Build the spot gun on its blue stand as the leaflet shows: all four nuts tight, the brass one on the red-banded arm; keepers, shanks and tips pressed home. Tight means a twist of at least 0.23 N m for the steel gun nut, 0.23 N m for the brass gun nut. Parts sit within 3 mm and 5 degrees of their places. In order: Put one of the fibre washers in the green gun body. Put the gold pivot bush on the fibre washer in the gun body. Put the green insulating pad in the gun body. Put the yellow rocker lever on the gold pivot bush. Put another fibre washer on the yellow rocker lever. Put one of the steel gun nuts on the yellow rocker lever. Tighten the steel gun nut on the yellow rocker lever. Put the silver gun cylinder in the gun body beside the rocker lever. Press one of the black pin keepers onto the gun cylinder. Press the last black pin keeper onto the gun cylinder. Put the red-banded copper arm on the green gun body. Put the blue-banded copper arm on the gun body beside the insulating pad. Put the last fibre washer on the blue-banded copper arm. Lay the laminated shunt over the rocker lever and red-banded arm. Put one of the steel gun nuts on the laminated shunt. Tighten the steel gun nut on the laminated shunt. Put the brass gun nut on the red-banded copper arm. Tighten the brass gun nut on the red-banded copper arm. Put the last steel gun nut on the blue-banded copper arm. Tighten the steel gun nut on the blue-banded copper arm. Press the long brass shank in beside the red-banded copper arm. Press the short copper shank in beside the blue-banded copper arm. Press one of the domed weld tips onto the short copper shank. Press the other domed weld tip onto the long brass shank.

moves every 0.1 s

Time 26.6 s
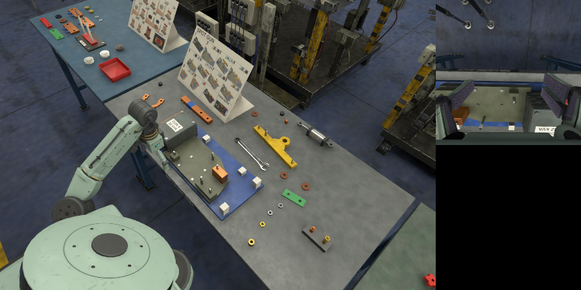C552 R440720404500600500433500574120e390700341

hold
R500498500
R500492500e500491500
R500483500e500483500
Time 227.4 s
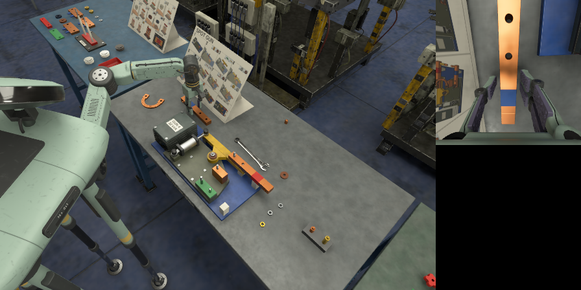C552 R469747501500600500421500438046e382686476

hold
hold
hold
R501500500500500500472
hold
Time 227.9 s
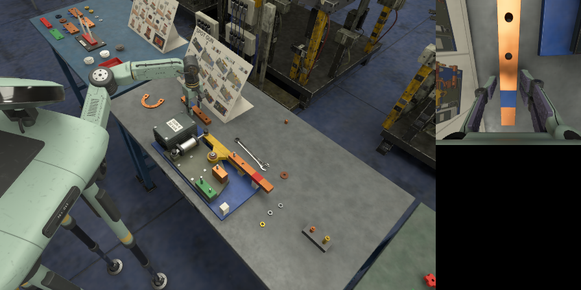C552 R469747501500600499421500438043e382687476

hold
hold
hold
hold
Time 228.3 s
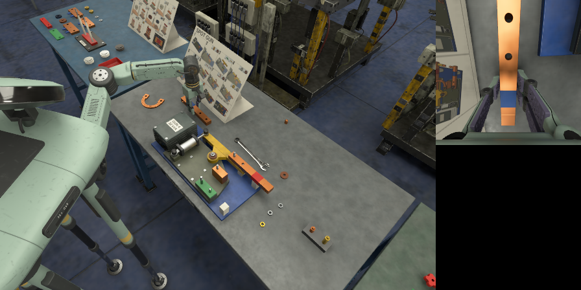C552 R469747501500600499421500438030e382687476

hold
hold
R500492500500502500500
R500479500500505500500
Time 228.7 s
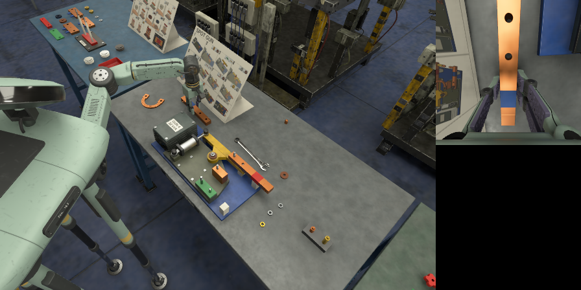C552 R469747501499600499420499440030e382687476

R500461500500512500500e503483495
R500446499500521499500e504477493
R500435497500528499500e505476492
R501435494500530500500e507478491
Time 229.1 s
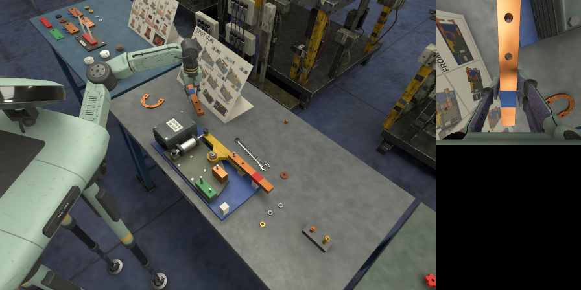C552 R469724501500600499404500471030e384679473

R504440486501530500500e509479491
R506446475501530500500e507480490
R508455464500530500500e507483491
R510467454499530500500e506487493
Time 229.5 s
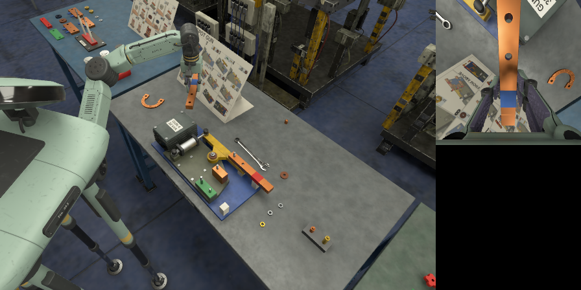C552 R472704489500600500401500517030e387671470

R512479446499530500500e506492495
R512491444500530500500e508498498
R513499443500531500500e511502500
R513503443499531500500e515504500
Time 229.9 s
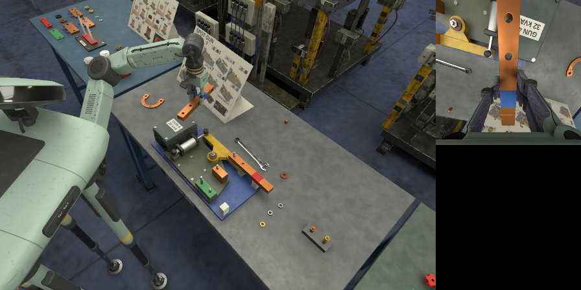C552 R477703465500600501419500559030e391669469

R513504442499531501500e518505500
R512504442499531501500e523504498
R512503444499530500500e525504497
R512504443499530500500e528505496
